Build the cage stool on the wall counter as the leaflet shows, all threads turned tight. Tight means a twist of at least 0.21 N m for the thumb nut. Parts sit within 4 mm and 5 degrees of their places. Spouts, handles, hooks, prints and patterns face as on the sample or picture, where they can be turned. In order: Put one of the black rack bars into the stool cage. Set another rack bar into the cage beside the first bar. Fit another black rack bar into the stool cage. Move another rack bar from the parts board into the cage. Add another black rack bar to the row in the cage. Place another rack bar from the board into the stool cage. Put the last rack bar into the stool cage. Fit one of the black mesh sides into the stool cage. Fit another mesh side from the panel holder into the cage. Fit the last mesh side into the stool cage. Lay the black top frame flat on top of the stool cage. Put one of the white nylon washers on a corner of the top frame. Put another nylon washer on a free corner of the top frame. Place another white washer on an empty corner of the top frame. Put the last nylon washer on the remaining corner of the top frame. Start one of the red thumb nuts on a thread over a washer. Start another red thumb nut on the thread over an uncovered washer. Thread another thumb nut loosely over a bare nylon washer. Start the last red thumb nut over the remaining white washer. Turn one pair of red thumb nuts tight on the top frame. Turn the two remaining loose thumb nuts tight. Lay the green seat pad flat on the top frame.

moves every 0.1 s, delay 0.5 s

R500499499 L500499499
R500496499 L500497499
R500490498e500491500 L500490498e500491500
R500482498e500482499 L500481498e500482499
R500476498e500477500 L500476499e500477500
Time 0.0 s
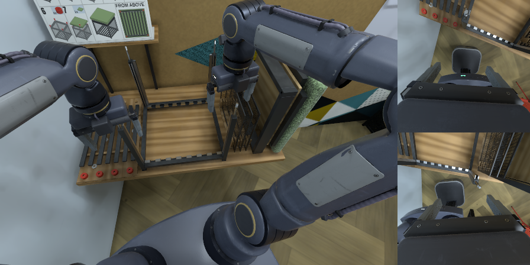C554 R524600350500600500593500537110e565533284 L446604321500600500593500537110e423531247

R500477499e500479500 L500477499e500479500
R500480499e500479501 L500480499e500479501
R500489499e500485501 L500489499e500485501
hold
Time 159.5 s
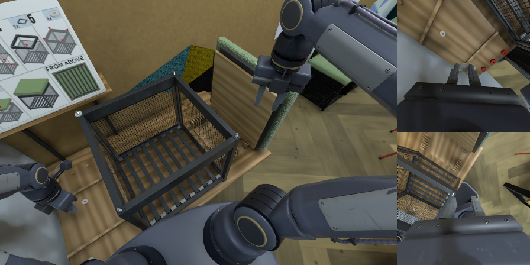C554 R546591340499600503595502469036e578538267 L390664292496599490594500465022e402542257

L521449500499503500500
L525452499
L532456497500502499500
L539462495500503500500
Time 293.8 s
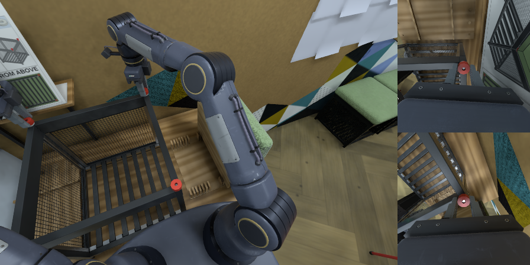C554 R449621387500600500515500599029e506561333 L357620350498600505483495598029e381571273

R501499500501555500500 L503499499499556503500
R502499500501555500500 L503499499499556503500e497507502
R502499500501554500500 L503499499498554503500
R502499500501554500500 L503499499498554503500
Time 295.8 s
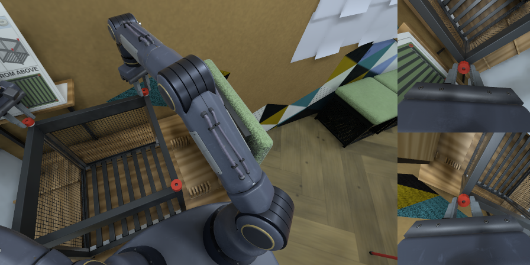C554 R449621387500600500440500420029e495559323 L357620350498600505469504405029e377580273

hold
hold
R503496499500500500510 L503498499500500500510
R503496499500500500506 L503498499500500500506
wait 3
L501500499
R501501499500492500500 L501500499500492500500
R501500499500471500500 L501499499500472499500
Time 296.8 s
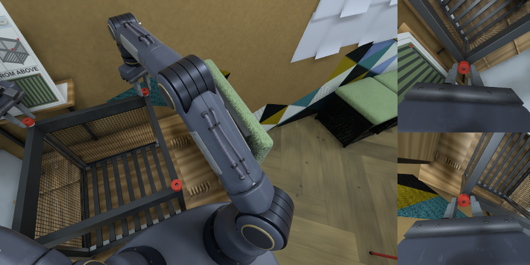C554 R450620387500600500440500420038e496559323 L357620350498600505469504405029e377580273

R502499499500454500500 L502498499501454498500
R502499499500447500500 L502498499501447497500e502500502
R502499499500446500500 L501499499501446497500
R501499499500445500500 L502500500501445497500
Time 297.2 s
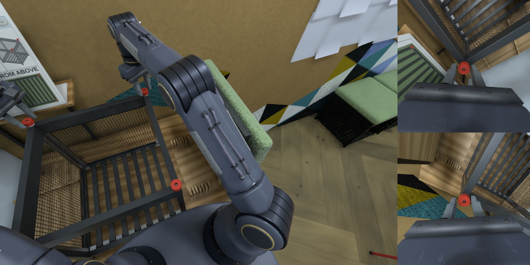C554 R449620387500600500441500419035e495559323 L357620350498600505470504405035e376580273

R501499499500446501500 L502499500501446498500e502498501
R502500499500447501500 L501498499501447498500
R502500500500445500500 L501499498501445497500
R502499499500446500500 L502499499501446497500e502498501
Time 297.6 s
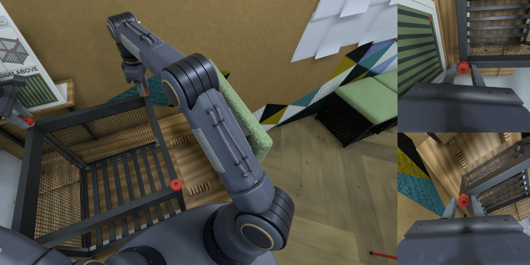C554 R449620387500600500504500400035e497559324 L357620350498600505535505406035e377578273

R502499499500446500500 L502499499501446497500
R502499499500446500500 L502499499501446497500
R501500499500446500500 L501498499501446498500e502498502
R502499499500446500500 L501498500501446498500
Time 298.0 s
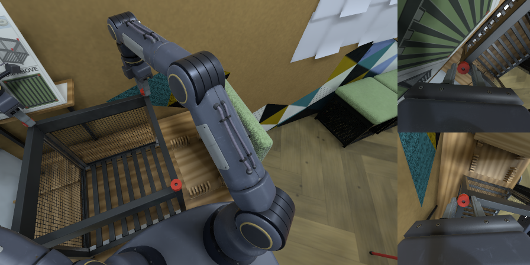C554 R449620387500600500574500433035e500558326 L357620350498600505591504459035e378577273

R502499499500447500500 L502499500501447497500
R502499499500445500500 L502499499501445497500e503498502
R502500500500445500500 L502499499501445497500
R501499500500446500500 L501499499501446498500
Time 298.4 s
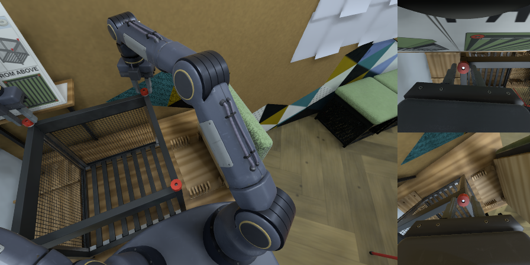C554 R449620387500600500600500507035e502559329 L357620350498600505593500538035e379575273

R501499499500447500500 L501498499501447498500e502498502
R502499499500446500500 L502499499501446497500
R502500499500446500500 L502499499501446497500
R501500499500447500500 L501498499501447498500
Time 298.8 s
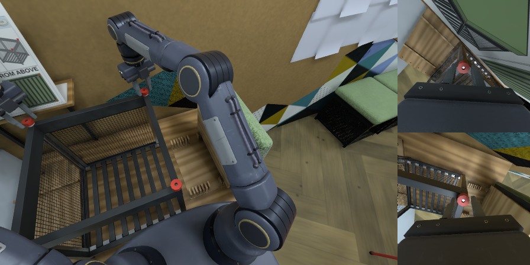C554 R449620387500600500565500576035e505559331 L357620350498600505537496593035e379574273

R502499499500455500500 L501499499501455498500e502499502
R501499499500474500500 L502500499501474499500
hold
R501499499501499500500 L501498499500499500500
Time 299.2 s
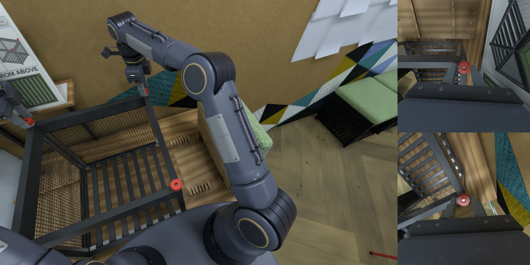C554 R449620387500600500490500600035e507561333 L357620350499600505459495591035e380572273

R502499499
R502499499500500501500
hold
hold
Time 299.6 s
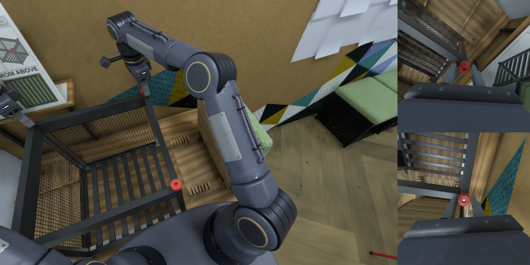C554 R449620387501600500442501582035e508562334 L357620350498600505419496559035e381570273

hold
hold
R501501499
hold
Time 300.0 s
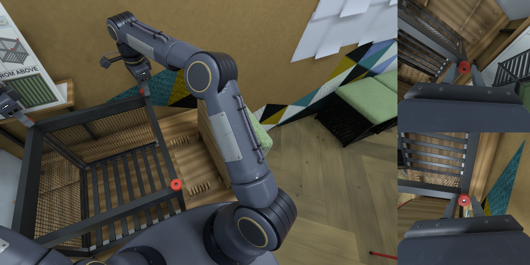C554 R449620387500600500442500581035e508561334 L357620350498600505419496559035e382570273

hold
hold
R502499500500500500489 L502499499500500500489
hold
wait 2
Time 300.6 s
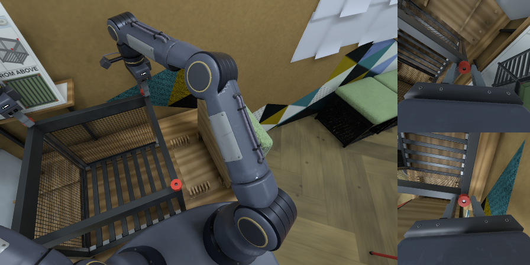C554 R449620387500600500442500581035e508562334 L357620350498600505419496559035e382570273

L502499499
hold
R501499499500508500500 L503499499500508501500
R501499499500529500495 L503499499500529502494
R501499499501547500500 L503499499499547502500
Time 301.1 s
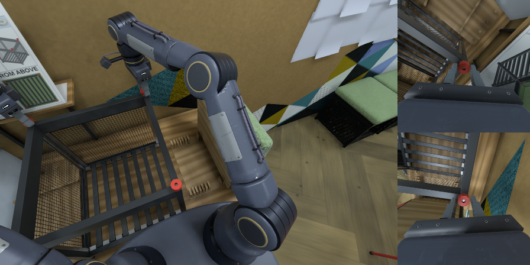C554 R449620387500600500442500581029e508562334 L357620350498600505419496559029e382570273

R501499499501553500500 L503499499499553503500e496508502
R501499499500554501500 L503499499499554503500
R501499499500553501500 L503499499499554502500
R501499500501554500500 L503499499499555503500
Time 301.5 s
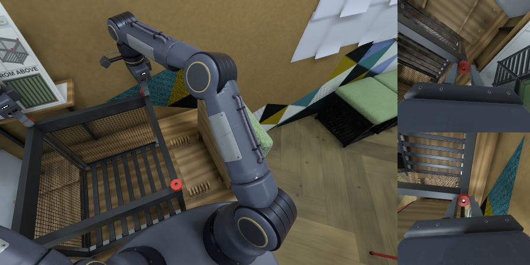C554 R449620387500600500450500587029e508562334 L357620350498600505426495567029e382570273

R501499500501555500500 L502499499499556503500e497507502
R501499500501555500500 L502499499499555503500
R501499500501555500500 L502499499498555502500
R501499500501555500500 L503499499498555503500
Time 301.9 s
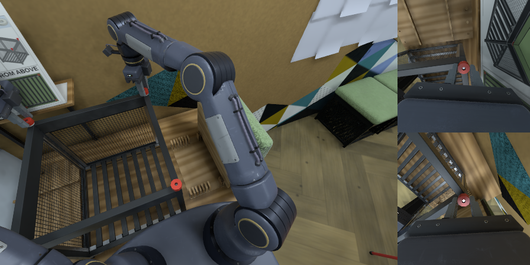C554 R449620387500600500525500597029e506561332 L357620350498600505492495600029e380572273

R502499500501554500500 L503499499499554503500e497507503
R502499500501553500500 L502498499499553503500
R502499500501555500500 L502498499499555503500
R502499500501554500500 L503498499499554504500
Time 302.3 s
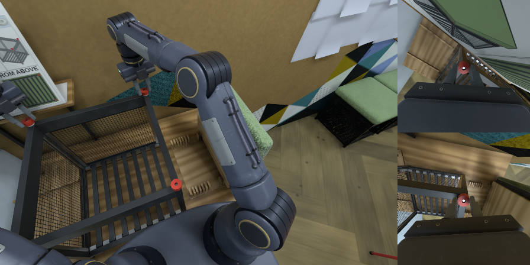C554 R449620387501600500587500549029e504560330 L357620350498600506567497574029e379574272

R502499500501554500500 L503498499499555504500e498506503
R503499500500555500500 L503498499499555503500
R503498500500554500500 L503498499499554503500
R503498500501555500500 L503498499499555503500
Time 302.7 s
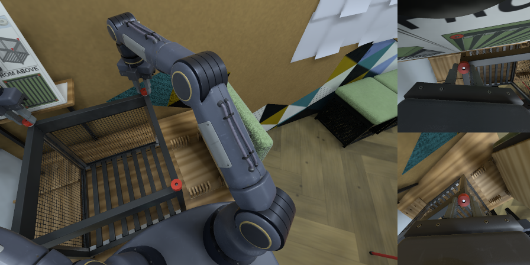C554 R449620387500600500596500472028e502559328 L357620350499600505600501504029e378576273

R503498500501554500500 L503498499499554503500e499505503
R503498500501554500500 L503498499500554503500
R503498499500554500500 L503498499500554503500
R503498499500547500500 L503498499499547502500e499506503
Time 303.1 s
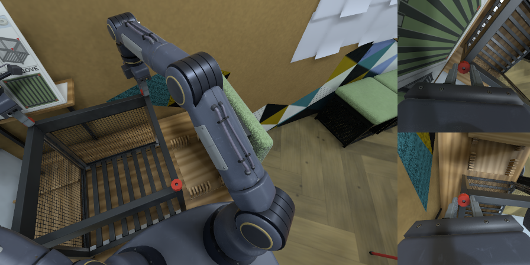C554 R449620387500600499547499412028e499559326 L357620350499600505573504431029e378577273

R503498499500525500500 L503498499499525501500
hold
hold
hold
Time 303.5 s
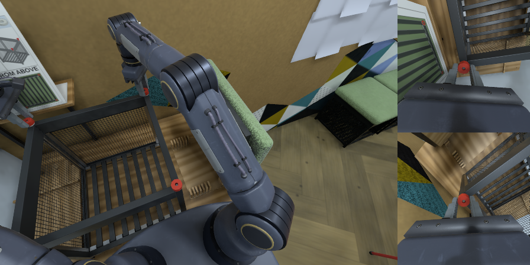C554 R449621387500600500469500405028e497559324 L357620350498600505500505400029e377579273

hold
R503498499500499499510 L502498499501500500510
R503498499500499499507 L502498499501500500508
hold
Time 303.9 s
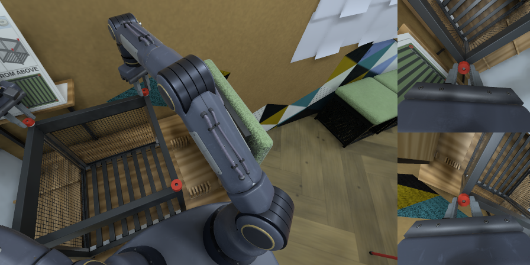C554 R449621387500600500440500420028e495559323 L357620350498600504469504405028e377580273

hold
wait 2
R501500499500492500500 L501500499500492500500
R501500499500471501500 L501499499500471499500
R501500499500454501500 L502499499501454498500
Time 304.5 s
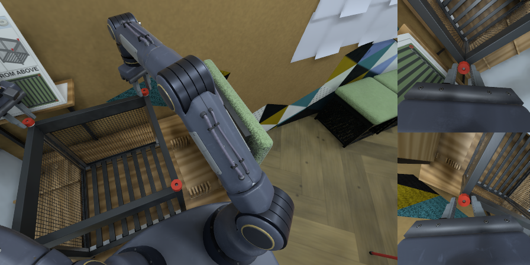C554 R449620387500600500440500420038e495559323 L357620350498600505469504405037e377580273

R502499499500447500500 L502499500501448497500e502500502
R502499499500447500500 L501499499501447497500
R502499499500446500500 L502499500501445497500
R502499499500445500500 L502498499501445498500e502498502
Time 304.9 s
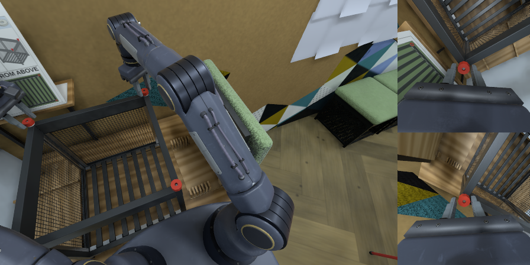C554 R449621387500600500449500414035e495559323 L357620350498600505478504402036e377580273

R502499499500445500500 L502498499501445498500
R501500499500447500500 L501499499501446497500
R501500499500446500500 L501499499501446497500e502498502
R502499499500446500500 L501499499501447497500
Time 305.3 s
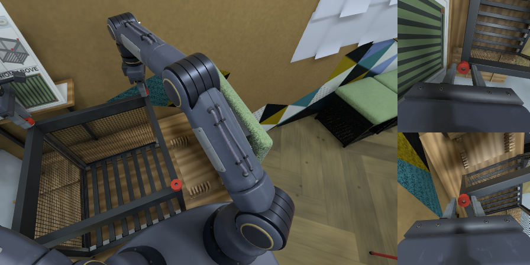C554 R449621387500600500523500403035e498559325 L357620350499600505552505415036e377578273

R502499499500445500500 L502499499501445497500
R502499499500446500500 L502499499501446498500e502499502
R502499499500447500500 L502499499501447498500
R501499499500445500500 L502499499501445497500
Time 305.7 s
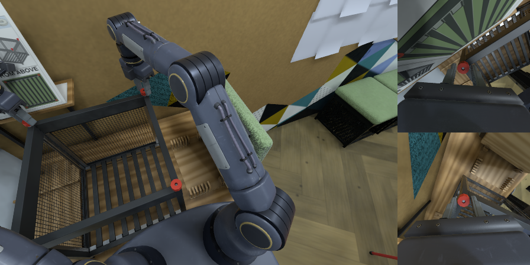C554 R449620387500600500586500448035e500559327 L357620350498600505598503478036e378576273

R501499499500446500500 L502498499501446497500
R502500500500447500500 L502499499501447497500e502499502
R502500500500446500500 L501499500501446498500
R501499499500446500500 L501499499501446498500
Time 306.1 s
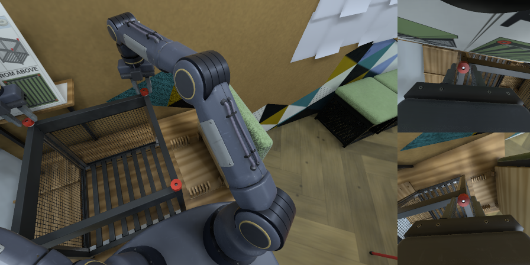C554 R449620387500600500596500526035e503559329 L357620350498600505583499555036e379575273

R502499499500447500500 L501498499501447497500e503497501
R502499499500446500500 L502499499502446497500
R501500499500446500500 L502499499501446498500e502499502
R501500499500455500500 L502499499501455498500
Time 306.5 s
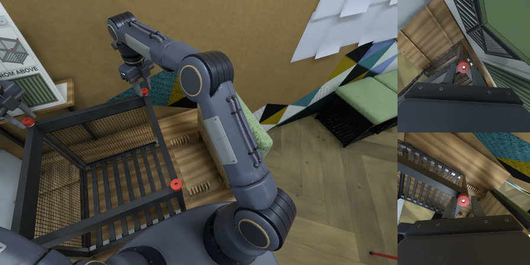C554 R449620387500600500548500588035e505560331 L357620350498600505518496598036e380573273

R502499499500475500500 L501499500501475499500
hold
R502499499501499500500 L502499499500499500500
hold
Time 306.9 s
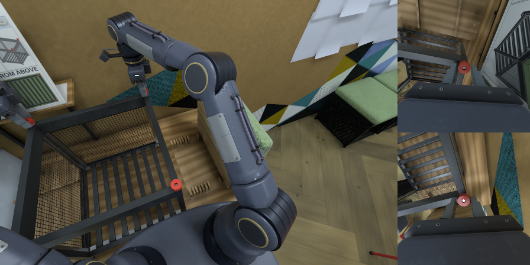C554 R449620387500600500471500596035e507561333 L357620350498600505442495581036e381571273

hold
R501500500500501500479 L501499499500501500479
hold
hold
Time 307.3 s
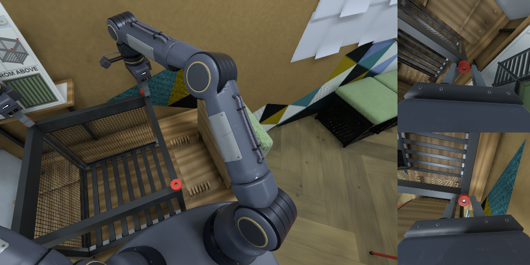C554 R449620387500600500442500582035e508562334 L357620350498600505419495559036e381570273

R502499499500504500500 L502499499500504500500
R502499498500523500500 L503499499499522501500
R502498499500543501500 L503499499499540502500
R502498499500553501500 L503499499499550503500
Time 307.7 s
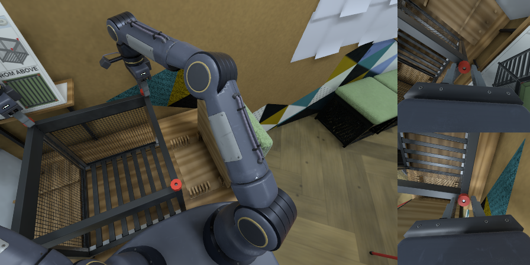C554 R449620387500600500442500582035e508561334 L357620350498600505420496559036e381570273

R501498499500554500500 L502499499499552503500e496507501
R501498499500555500500 L502499499499552502500
R501498499500555500500 L502499499499552502500
R502498500501556500500 L502499499499553503500e498507502
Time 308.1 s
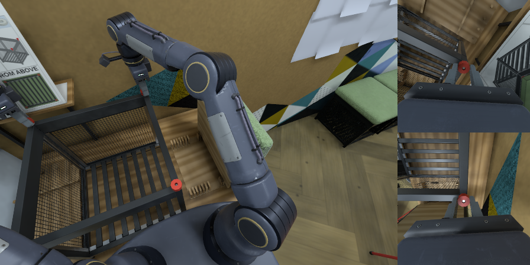C554 R449620387501600500463500593028e508561334 L357620350498600505434495575029e382571273

R502498500501556500500 L502499499499553503500
R502498500501556500500 L502499499499553503500
R502498500501555500500 L502499499498551503500
R502498500500555500500 L502499499498552504500e498507504
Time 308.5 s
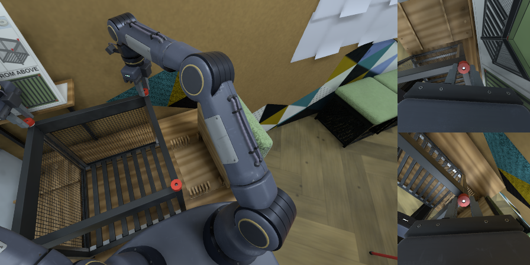C554 R449621387500600500541500591028e506560332 L357620350498600505504495600029e380573273

R502498500500554500500 L502499499499553504500
R502498500501540500500 L503499499499553504500
R502498500501524500500 L503499499499553504500
R502498500500515500500 L503498499499552504500e499506504
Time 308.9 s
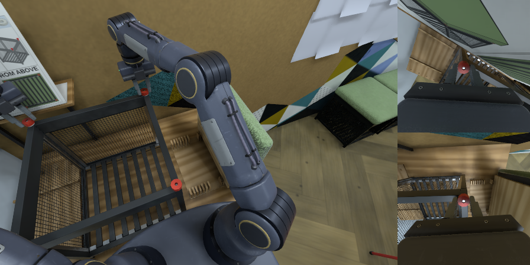C554 R449621387500600500595500532028e504559330 L357620350499600506572497569029e379574272

R502498500500514500500 L503498499499550503500
R502498500500514500500 L503498499499536503500
R502498500501514500500 L503498499500522502500
R502498500501514500500 L503498499500515501500
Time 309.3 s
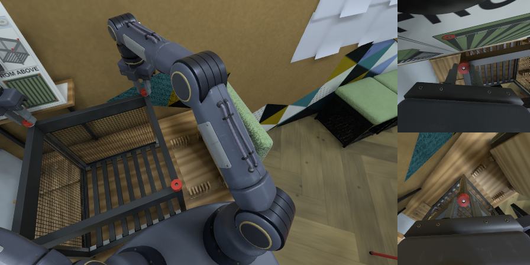C554 R449621387500600500595500467028e502559328 L357620350499600505600501499029e378576273

R502498500500514500500 L503498499501513501500
R502498500500514500500 L503498499501513501500
R503498500500513500500 L503498499500513501500
R503498500500514500500 L503498499500513501500
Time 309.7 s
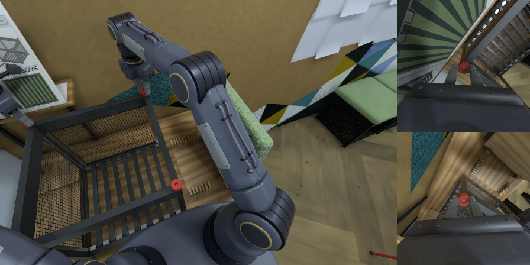C554 R449620387500600500585500448028e501559327 L357620350498600504581504441029e378577273

R503498500500514500500 L503498499500513501500
R502498500500514500500 L503498499500513501500e499504501
R502498500500514500500 L503498499500513501500
R503498500500511500500 L503498499501509501500
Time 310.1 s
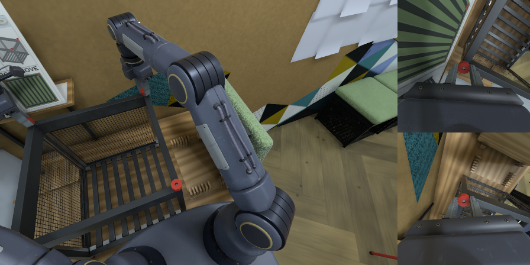C554 R449620387500600500573500431028e500559326 L357620350499600505568504427029e378577273

R502499499500496500500 L502499499500496500500
hold
hold
hold
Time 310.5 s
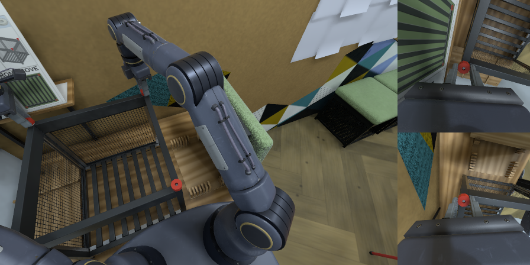C554 R449621387500600500557500418028e500559326 L357620350498600504552505415029e378578273

hold
L502499499500504500500
L502499499500509500500
L502499499500512500500
